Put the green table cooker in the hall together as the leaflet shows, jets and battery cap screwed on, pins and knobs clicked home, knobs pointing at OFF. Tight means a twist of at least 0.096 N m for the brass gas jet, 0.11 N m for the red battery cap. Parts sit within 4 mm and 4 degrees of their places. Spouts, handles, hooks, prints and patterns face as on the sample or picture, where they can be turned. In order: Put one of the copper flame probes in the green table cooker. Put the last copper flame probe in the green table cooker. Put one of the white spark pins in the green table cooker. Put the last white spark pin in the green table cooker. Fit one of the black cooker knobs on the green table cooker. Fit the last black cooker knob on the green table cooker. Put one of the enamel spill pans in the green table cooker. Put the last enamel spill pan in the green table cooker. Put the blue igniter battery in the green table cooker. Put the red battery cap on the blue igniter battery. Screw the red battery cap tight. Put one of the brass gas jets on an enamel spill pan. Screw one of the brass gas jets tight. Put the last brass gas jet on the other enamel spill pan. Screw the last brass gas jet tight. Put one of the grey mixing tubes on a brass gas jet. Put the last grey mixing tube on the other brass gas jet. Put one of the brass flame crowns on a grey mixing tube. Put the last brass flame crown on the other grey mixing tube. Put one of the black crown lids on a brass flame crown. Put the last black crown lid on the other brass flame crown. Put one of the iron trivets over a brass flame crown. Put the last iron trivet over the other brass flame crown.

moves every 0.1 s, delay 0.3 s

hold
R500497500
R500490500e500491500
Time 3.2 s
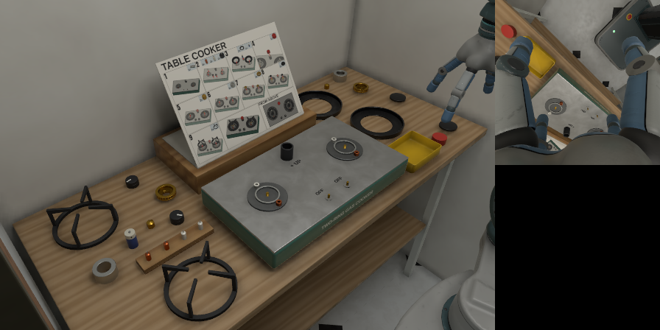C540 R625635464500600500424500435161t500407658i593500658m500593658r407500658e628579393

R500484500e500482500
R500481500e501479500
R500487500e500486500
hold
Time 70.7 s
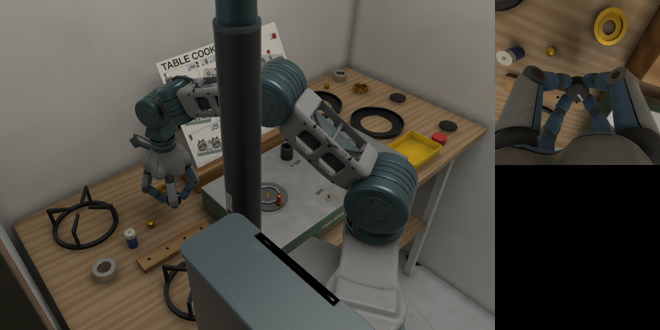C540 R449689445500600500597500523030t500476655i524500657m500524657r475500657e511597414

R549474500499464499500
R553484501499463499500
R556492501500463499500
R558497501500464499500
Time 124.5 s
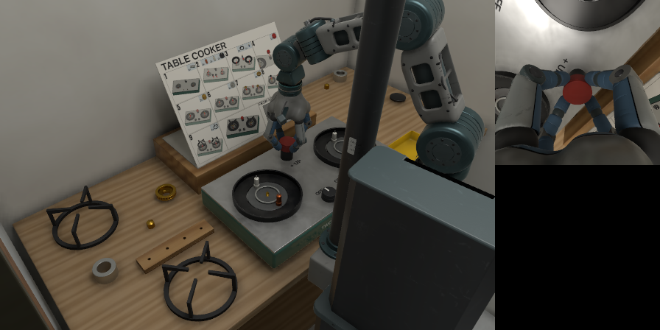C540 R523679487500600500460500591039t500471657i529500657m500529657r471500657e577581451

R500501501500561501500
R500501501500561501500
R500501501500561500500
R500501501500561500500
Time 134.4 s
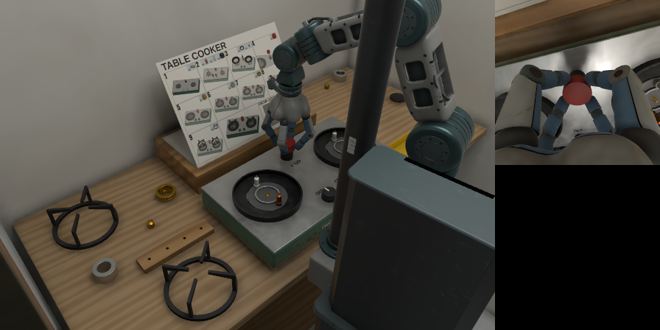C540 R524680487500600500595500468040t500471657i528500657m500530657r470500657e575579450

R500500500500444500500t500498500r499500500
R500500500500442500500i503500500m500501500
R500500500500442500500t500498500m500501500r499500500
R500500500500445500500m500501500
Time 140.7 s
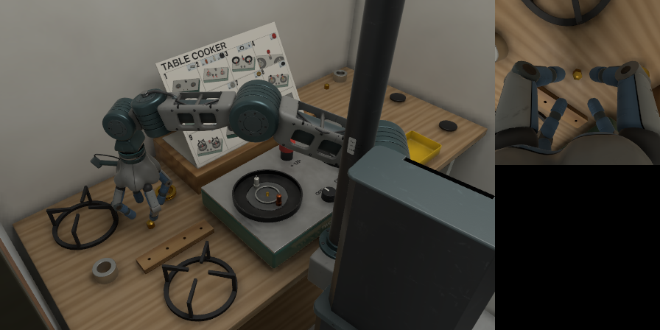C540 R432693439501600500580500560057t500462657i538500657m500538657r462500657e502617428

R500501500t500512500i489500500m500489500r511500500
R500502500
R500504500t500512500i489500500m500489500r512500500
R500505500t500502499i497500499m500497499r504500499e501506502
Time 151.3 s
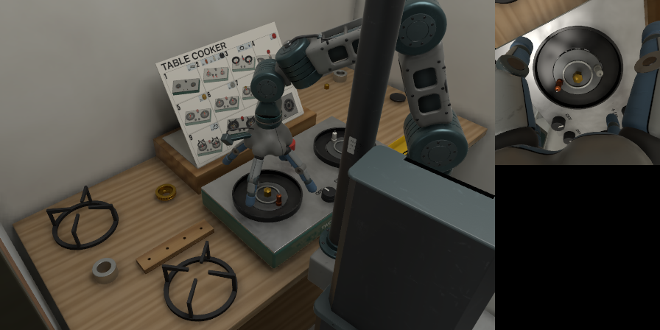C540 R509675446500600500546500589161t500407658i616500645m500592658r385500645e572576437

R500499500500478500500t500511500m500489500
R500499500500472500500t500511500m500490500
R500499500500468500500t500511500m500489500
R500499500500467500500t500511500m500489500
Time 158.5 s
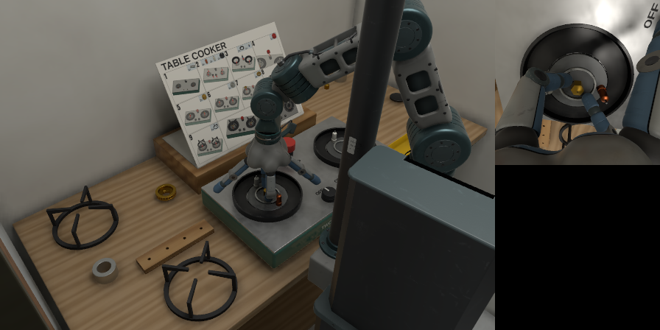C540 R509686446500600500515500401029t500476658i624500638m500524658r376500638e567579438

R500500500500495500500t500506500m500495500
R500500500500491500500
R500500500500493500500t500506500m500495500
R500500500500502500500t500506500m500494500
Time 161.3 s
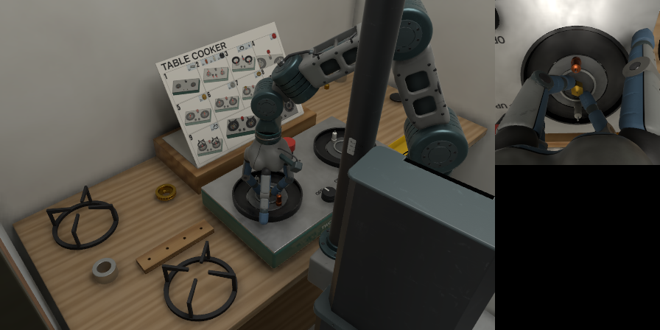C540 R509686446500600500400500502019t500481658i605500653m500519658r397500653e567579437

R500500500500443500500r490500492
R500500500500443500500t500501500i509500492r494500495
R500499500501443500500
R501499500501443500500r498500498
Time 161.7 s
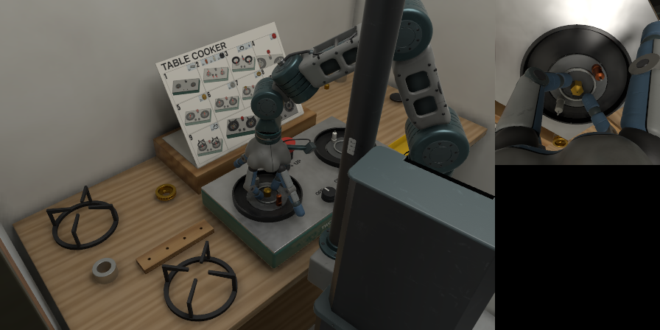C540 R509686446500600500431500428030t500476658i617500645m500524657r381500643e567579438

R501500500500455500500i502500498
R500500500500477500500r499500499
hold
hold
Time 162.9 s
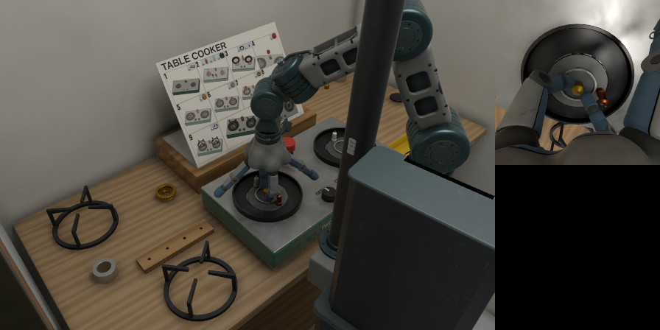C540 R508686446500600500524500403019t500482658i624500638m500519658r376500639e567580438

R500500500500560500500t500507496i497500503m500490494r502500501
R500500500500560500500t500512493i494500505m500483490r505500505
R500500499500560500500t500513493i493500506m500481489r507500506
R500500499500561500500t500512494i493500505m500482490r507500505
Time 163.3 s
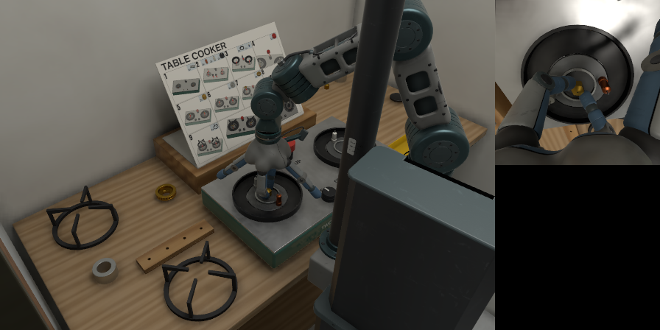C540 R509686446500600500470500405015t500483658i624500638m500517658r376500639e567579437

R500499500500561500500i493500505r507500505
R500499500500560501500i493500505r507500505
R500499500500556501500i493500505r507500505
R500499500500536500500i493500505r507500505
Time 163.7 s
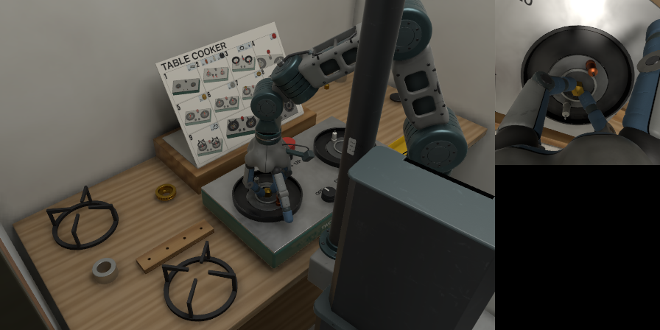C540 R509686446500600500404500472013t500485657i616500644m500516657r384500645e567579437

R499499500499514500500i493500504r507500505
Ri493500504r507500504
Ri492500504r506500503
hold
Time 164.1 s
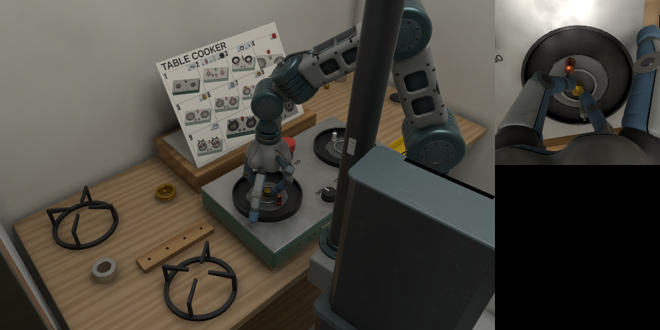C540 R509686446500600501406500535013t500485657i608500650m500516657r392500650e567579437

R500499500500499500500t500506497i499500501m500491496r499500500
R500499500500497500500t500501500i504500498m500501500r497500499
R500499499500484500500t500498500m500502500
R500500499500464500500t500496500m500504500
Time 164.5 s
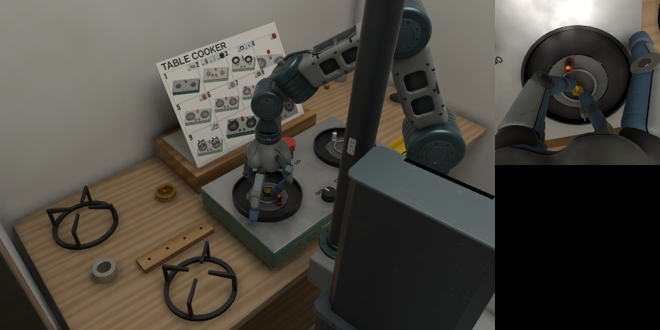C540 R509686446500600500406500535013t500484657i601500654m500516657r398500654e567579438

R500500500500449500500t500493499i507500496m500506499r494500496
R500500501501444500500t500493500i512500492m500506500r491500494
R500500500500443500500t500496500i513500491m500504500r490500493
R500500500500443500500i512500491r490500492
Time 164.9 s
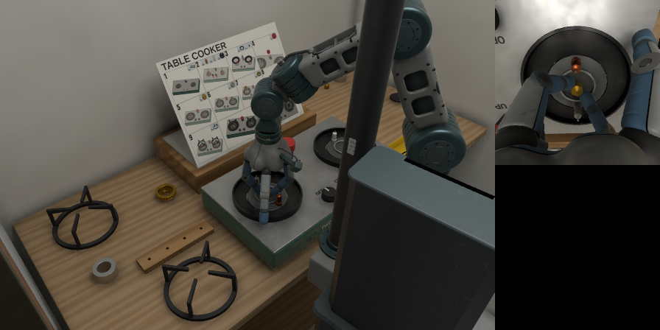C540 R509686446500600500401500511018t500482657i605500652m500519657r395500653e567579437

R501500500500443500500i509500493r491500493
R501500500500443500500i506500495r491500493
R500500499500442500500i504500497
R500500499501442500500
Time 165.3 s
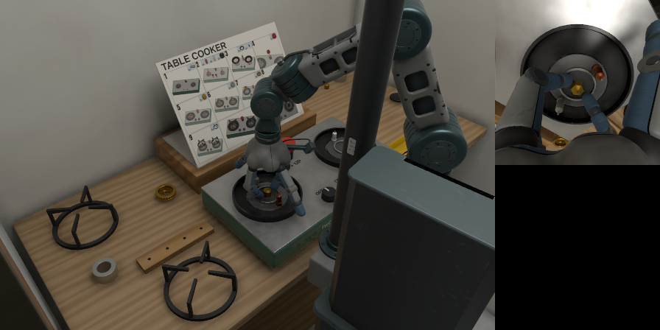C540 R508686446500600500424500435029t500476657i617500644m500524657r385500646e567579438

R500500500501455500500r498500498
R501500500500478500500
R500500500500494500500
hold
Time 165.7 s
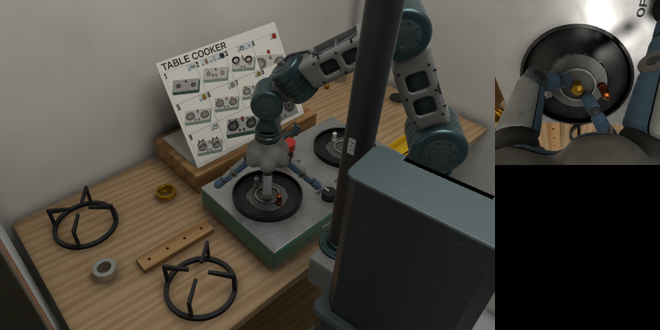C540 R509686446500600500505500400029t500476657i624500638m500524657r377500639e567579437

hold
R500500500500496500500t500505500m500495500
R500500500500491500500
R501500500500493500500
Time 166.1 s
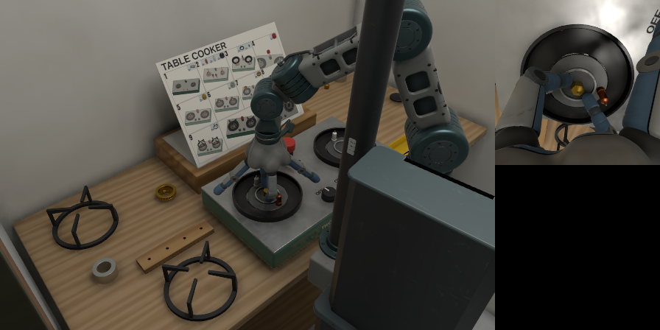C540 R509686446500600500517500401029t500476657i624500638m500524657r376500638e567579437

R501500500500501500500t500505500m500495500
R500500500500524500500t500505500m500495500
R500500500500547500500t500505500m500495500
R500500500500558500500t500501499m500499499
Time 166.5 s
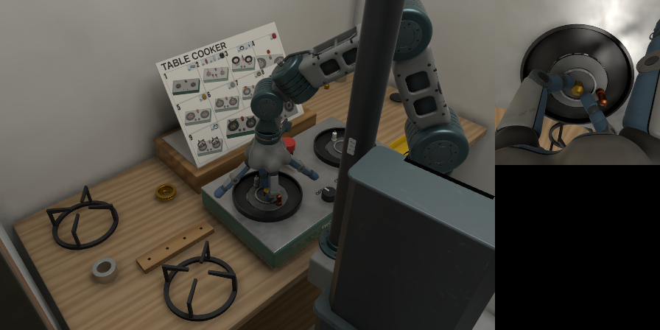C540 R509686446500600500524500403020t500481657i624500638m500519657r376500638e567579437

R500500500500560500500t500505497i499500501m500492496r501500501
R500500500500561500500t500509494i495500504m500485491r505500504
R500500500500561500500t500512494i493500506m500481490r507500506e501503501
R500499500500561500500i493500506m500482490r507500506
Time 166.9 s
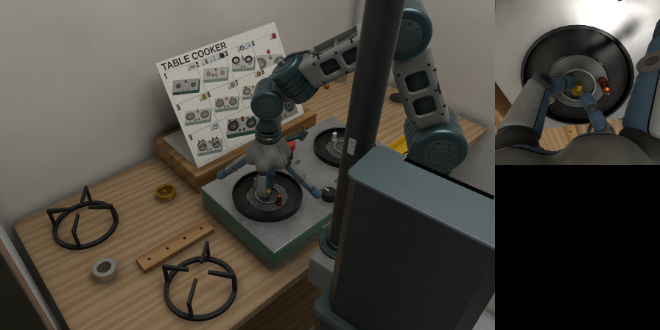C540 R509686446500600500461500408016t500483658i624500638m500518658r376500638e567579437

R500499499500561501500i493500505m500483491r507500505
R500499500500560501500i493500505r507500505
R500499500500556500500i493500505r507500505
R500499500499536500500i493500505r507500505
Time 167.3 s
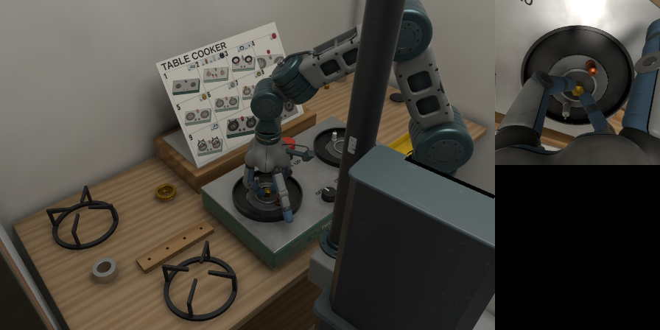C540 R509686446500600500404500472013t500484657i617500644m500516657r383500644e567580438

R500499500499514500500i493500505r507500505
Ri493500504r507500504
R500499499500500500500
hold
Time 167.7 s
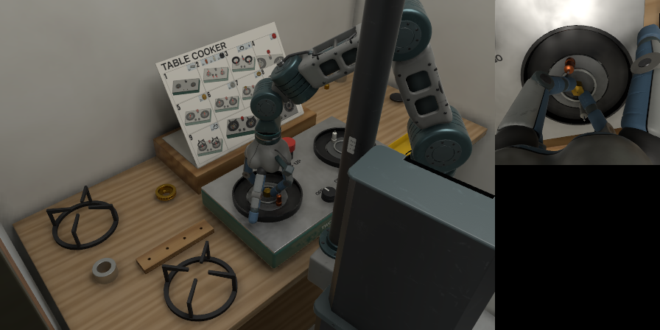C540 R509686446500600500406500535013t500484657i609500650m500516657r391500650e567580438

Ri497500502r504500502
R500499500500499500500t500505498i499500501m500491496r501500501
R500499500500497500500t500499500i501500500m500499500r499500500
R500499500500484500500t500498500m500502500r498500499
R500500499500464500500t500496500i501500499m500504500
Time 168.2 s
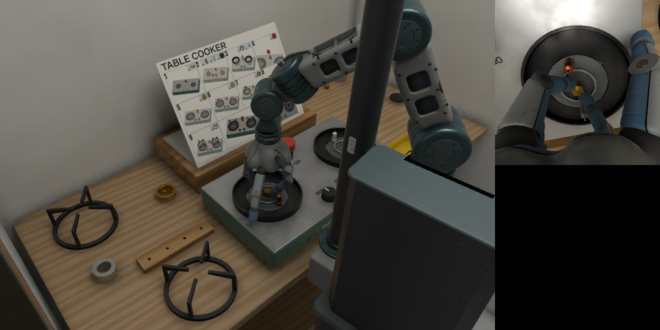C540 R509686446500600500406500535013t500484657i603500653m500516657r397500653e567580438

R500500500500449500500t500495500i506500496m500506500r494500496
R500500500500444500500t500495500i509500494m500506500r488500492
R501500500500443500500i512500492m500504500r486500491
R501500500500443500500i512500491r487500490
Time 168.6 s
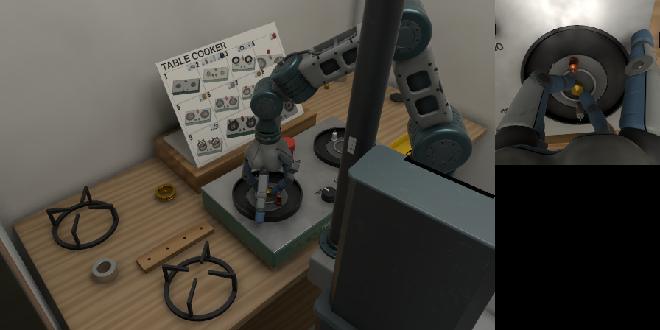C540 R509686446500600500401500511018t500481657i604500653m500518657r396500653e567580438

R500500500500443500500i510500492r490500492
R500500500500443500500i509500493r493500494
R500500500501442500500
R500500500501442501500
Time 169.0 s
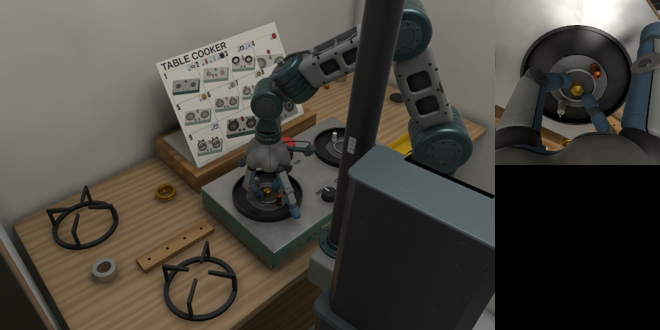C540 R509686446500600500424500435028t500477657i615500646m500523657r383500644e567580438

R500500499500455500500
R501500500500478500500i501500499
R500500500500494500500
hold
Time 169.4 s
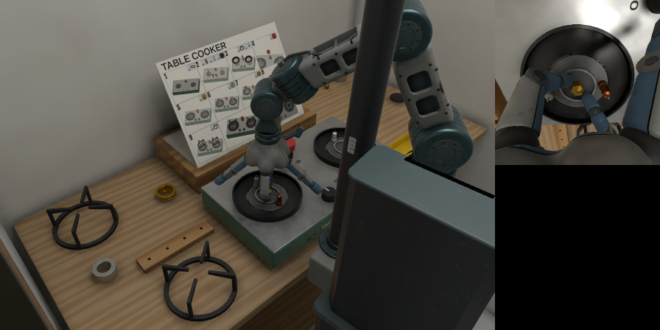C540 R509686446500600500496500400028t500476657i623500639m500524657r377500639e567580438

hold
R500499500500496500500t500505500m500495500
R500499500500492500500
R500500500500493500500m500495500
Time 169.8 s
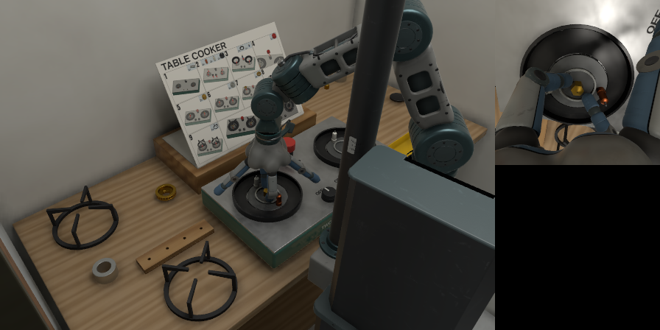C540 R509686446500600500517500401028t500476657i624500638m500524657r377500639e567580438

R500500500500501500500t500505500m500495500
R500500500500524500500t500505500m500495500
R501500500500546500500t500505500m500495500
R501500500500558500500t500502499m500496498
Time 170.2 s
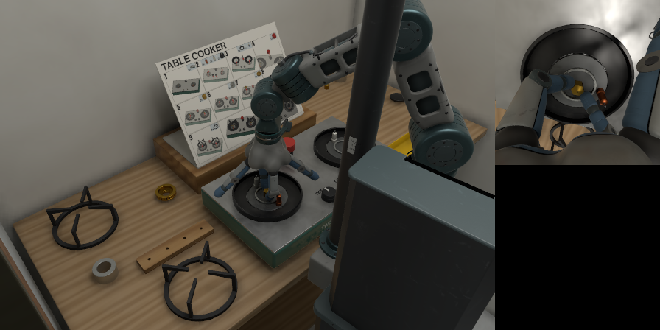C540 R509686446500600500524500403020t500481657i624500638m500519657r377500639e567580438

R500500500500561500500t500506496i497500503m500489494r502500502
R500501499500561500500t500511493i494500506m500482489r506500505
R500500499500560500500i493500506r507500506
R500499500500560500500t500512494i492500506m500482490r507500506
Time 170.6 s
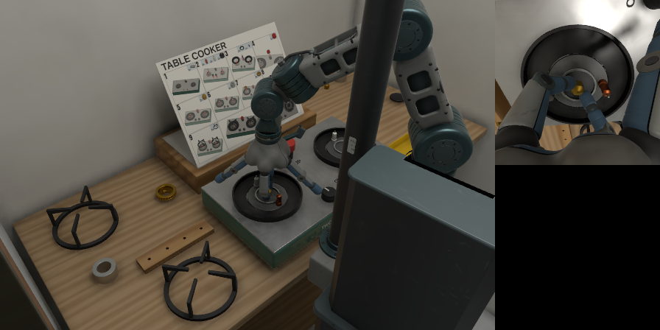C540 R509686446500600500471500404015t500483658i624500638m500517659r376500639e567579438

R500499500500561500500i493500506r507500505
R500499500500561500500i493500505r507500505
R500499499500557501500i493500505r507500505
R500499499500536501500i494500504r507500505
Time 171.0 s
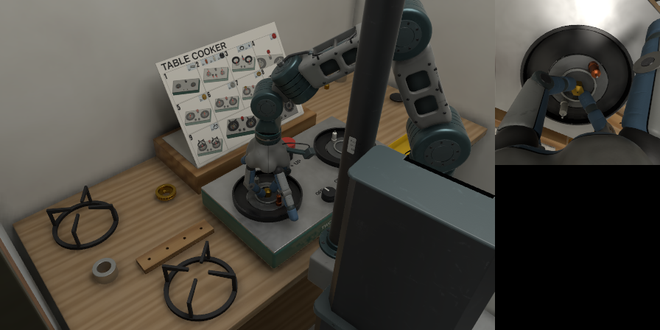C540 R509686446500600501408500461013t500484657i617500644m500516657r383500644e567579437

R500499499499514500500i494500504r507500505
R500499500499502500500
Ri496500502r501500500
Ri498500501r497500498
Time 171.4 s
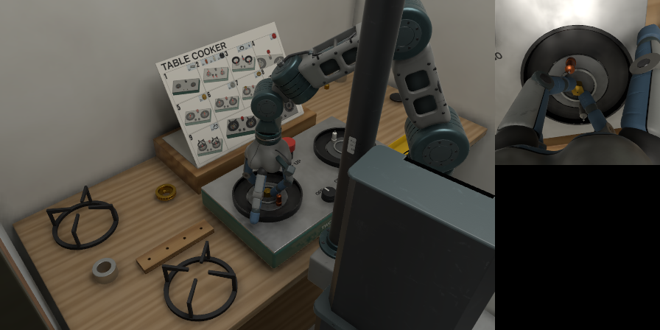C540 R509686446500600501406500534013t500484657i609500650m500516657r391500650e567579437

hold
Ri497500501r502500501
R500499499r502500501
hold
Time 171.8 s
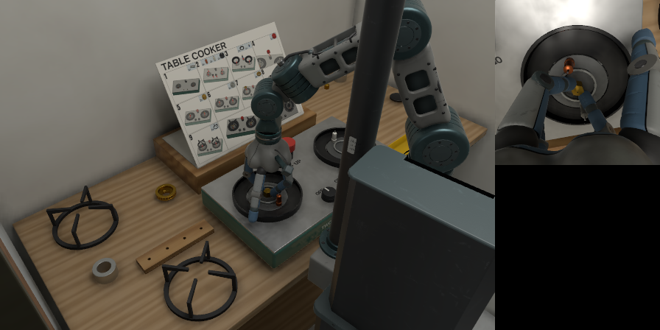C540 R509686446500600500407500536013t500484657i604500653m500516657r394500652e567579438

Ri495500502r502500501
hold
Rr503500501
hold
R500498499500499500500t500506498i500500501m500491496r501500500
R500498499500497500500t500499500i501500500m500501500r498500499
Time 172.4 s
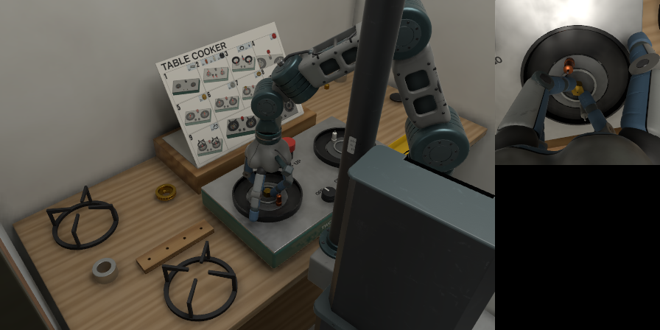C540 R509686446500600500406500535013t500484657i598500655m500516657r396500653e567579438

R500499500500484500500t500498500m500502500
R500499500500464500500t500496499m500504499
R500500500500449500500t500494500i508500496m500506500r494500497
R500500500500444500500t500494500i514500491r488500492
R500500500501443500500t500497500i518500488r486500490
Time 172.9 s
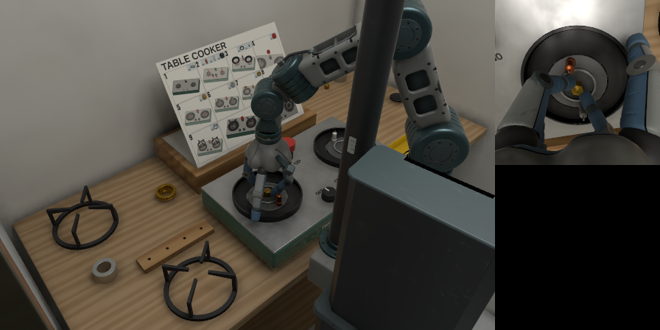C540 R509686446500600500404500527016t500482657i598500656m500517658r396500653e567579438

R500500500501443500500t500499500i517500488r487500490
R500500500500443500500i513500491r491500492
R500500500500443500500r494500495
R501500500500443500500i504500496
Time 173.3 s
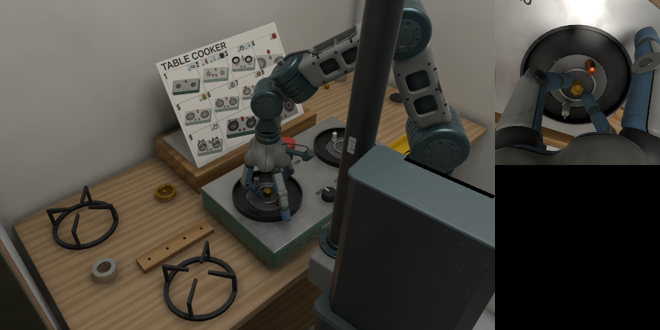C540 R508686446500600500412500452028t500476657i610500649m500523657r386500647e567579438

R501500500500443500500
R500500500500455500500
R500500500501477500500
hold
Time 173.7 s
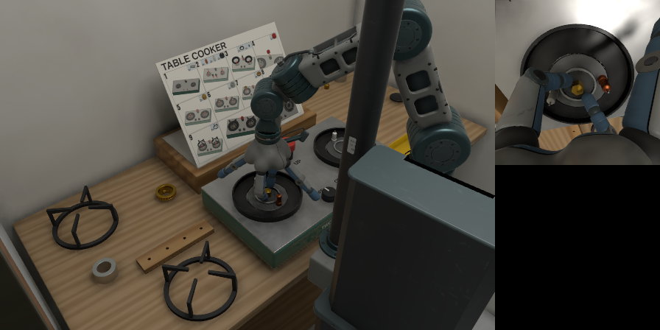C540 R509686446500600500475500403028t500476657i623500639m500523658r377500639e567579438

R500499500500500500500
R500499500
R500500500
hold
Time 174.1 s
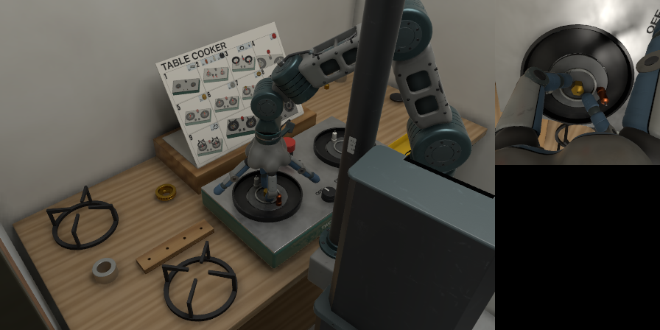C540 R509686446500600500516500401028t500476657i624500638m500523658r376500638e567579437

hold
hold
R501501500
hold
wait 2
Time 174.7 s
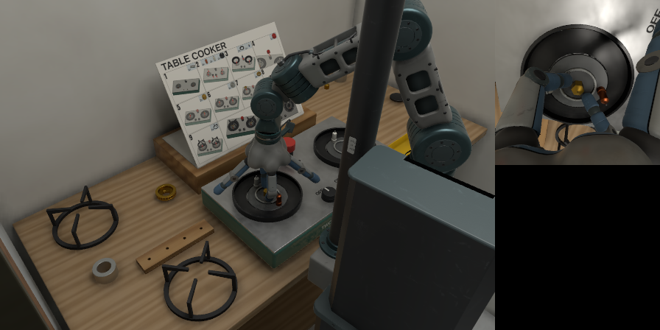C540 R509686446500600500516500401028t500476657i624500638m500523658r376500638e567579438

R500500500500495500500t500504500m500495500
R500500500500491500500
R500500500500493500500t500504500m500495500
R500499500500501500500t500504500m500495500
R500499500500524500500t500504500m500495500
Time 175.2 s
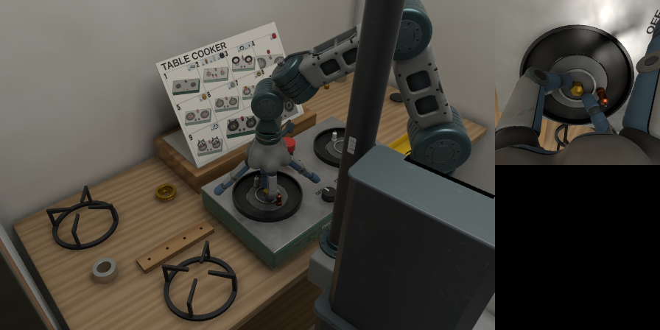C540 R509686446500600500516500401028t500476657i624500638m500523658r376500638e567579438

R500500500500546500500t500504500m500494500
R500500500500558500500t500501500m500498499
R500500500500560500500t500504497i499500501m500491495r501500501
R500501500500561500500t500509495i496500504m500484491r504500504
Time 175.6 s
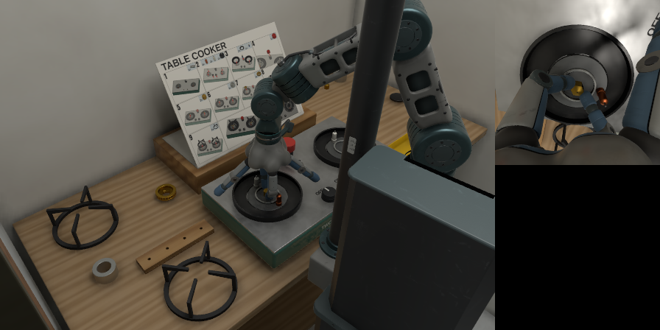C540 R509686446500600500511500401017t500482657i624500638m500517658r376500638e567579438

R500500500500561500500t500511494i493500506m500480489r507500506e502502500
R500500500500561500500i493500506r507500506
R500500500500561500500i493500506m500482490r507500506
R500500500500560500500i493500505r507500505
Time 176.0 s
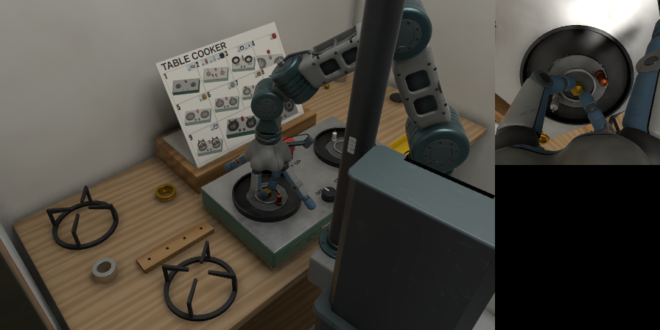C540 R509686446500600500433500426014t500483657i623500639m500516658r377500639e567579438

R500499500500556500500i493500505r507500505
R501499500500536500500
R501500500500514500500i493500504r507500504
hold
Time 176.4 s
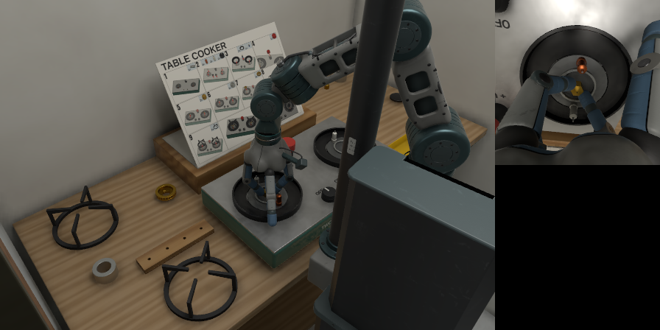C540 R509686446500600500400500504013t500483656i614500646m500515657r386500646e567580437

R501499500500500500500i494500503r505500503
Ri494500503r506500503
Ri494500503r506500503
R501500500500499500500t500505497i498500501m500491495r502500501
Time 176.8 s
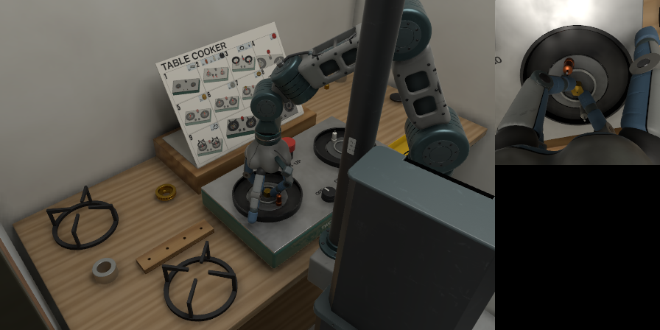C540 R509686446500600500406500535013t500484656i607500651m500515657r393500651e567579437

R501500500500497500500t500499500i503500498m500499500r497500498
R501499500500484500500t500498500i504500498m500502500
R501499500500464500500t500496500m500504500
R500500499500449500500t500494500i507500496m500507499r493500496
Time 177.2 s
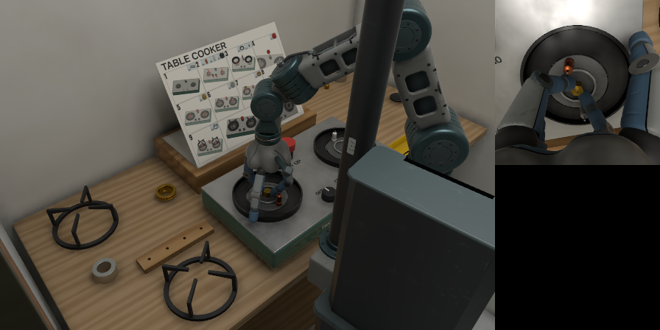C540 R509686446500600500406500535013t500483656i601500654m500516657r399500654e567579437

R500500499500444500500t500496501i512500492m500507499r489500493
R500500500500443500500t500497501i514500491m500505500r488500492
R500500500500443500500i512500491m500502500r488500491
R500500500500442500500i509500493r490500492
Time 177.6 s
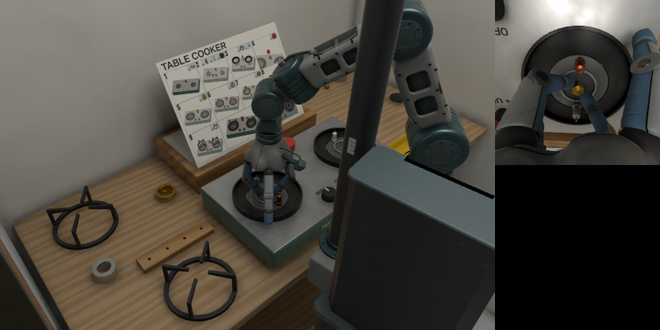C540 R509686446500600500400500491022t500479656i605500652m500520658r394500651e567579437

R499500500500442500500i506500495m500499500
R500500500500443500500
R500500500501443500500r498500498
R500499499501455500500
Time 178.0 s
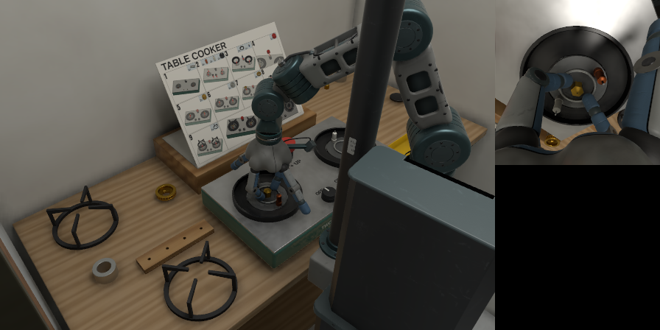C540 R509686446500600500439500421029t500477657i620500642m500524657r380500642e567580438

R500499500500477500500
R500500500
hold
hold
